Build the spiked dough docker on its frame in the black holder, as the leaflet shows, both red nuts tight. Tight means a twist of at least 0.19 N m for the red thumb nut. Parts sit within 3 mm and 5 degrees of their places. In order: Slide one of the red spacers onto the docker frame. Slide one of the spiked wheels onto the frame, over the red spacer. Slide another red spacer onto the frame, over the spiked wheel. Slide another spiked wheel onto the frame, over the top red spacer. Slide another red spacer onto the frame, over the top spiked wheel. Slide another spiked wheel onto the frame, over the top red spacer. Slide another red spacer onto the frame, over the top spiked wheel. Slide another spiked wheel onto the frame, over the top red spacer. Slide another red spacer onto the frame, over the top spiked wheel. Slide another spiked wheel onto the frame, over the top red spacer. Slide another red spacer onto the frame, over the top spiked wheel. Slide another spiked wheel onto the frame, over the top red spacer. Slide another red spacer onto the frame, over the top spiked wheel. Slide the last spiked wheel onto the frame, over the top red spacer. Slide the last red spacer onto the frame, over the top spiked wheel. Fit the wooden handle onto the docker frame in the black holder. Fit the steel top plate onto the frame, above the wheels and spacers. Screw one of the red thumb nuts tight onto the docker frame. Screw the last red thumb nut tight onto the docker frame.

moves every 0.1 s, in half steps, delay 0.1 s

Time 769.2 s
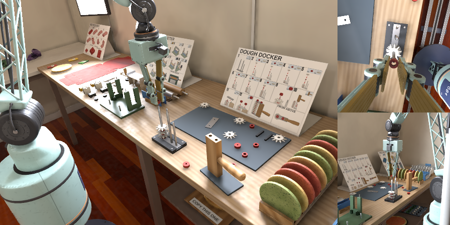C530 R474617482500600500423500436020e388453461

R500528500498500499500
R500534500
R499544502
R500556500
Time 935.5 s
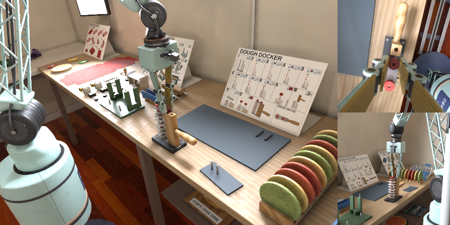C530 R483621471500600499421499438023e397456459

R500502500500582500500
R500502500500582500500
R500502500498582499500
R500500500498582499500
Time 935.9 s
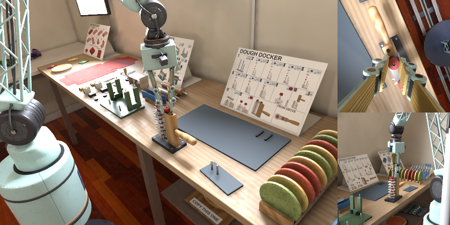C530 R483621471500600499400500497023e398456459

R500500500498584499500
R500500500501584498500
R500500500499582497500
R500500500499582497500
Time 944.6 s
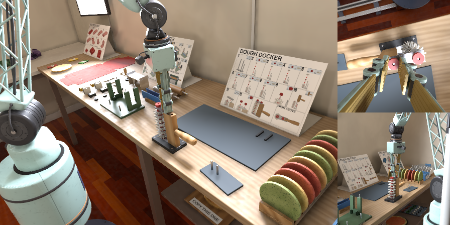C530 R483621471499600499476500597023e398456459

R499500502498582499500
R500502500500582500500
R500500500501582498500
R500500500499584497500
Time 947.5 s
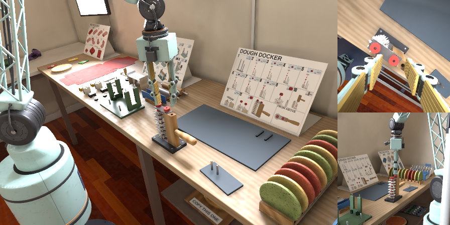C530 R483611471500600499592499461060e391454458

R500418500
R503440499
R500460500
R502480501
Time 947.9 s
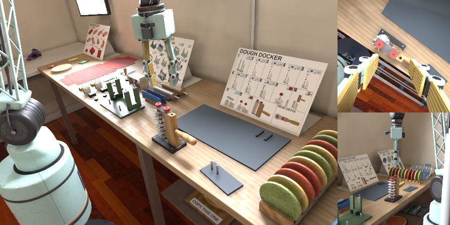C530 R483594471501600499592499461071e380451457

hold
hold
hold
hold
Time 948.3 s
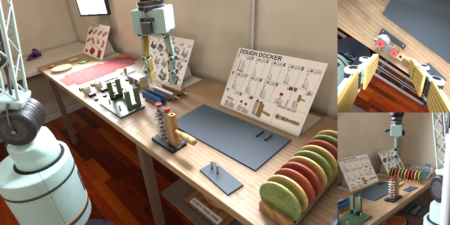C530 R483591471500600499592500461071e380451457

hold
hold
hold
hold
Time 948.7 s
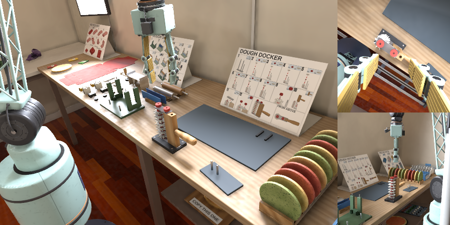C530 R483591471500600499592500461071e380451457

hold
hold
hold
hold
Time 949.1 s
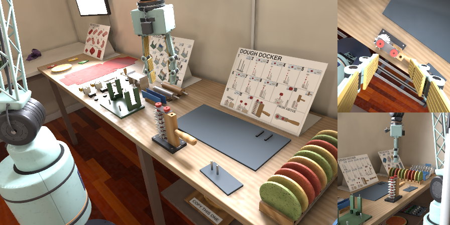C530 R483591471500600499592500461071e380451457

done
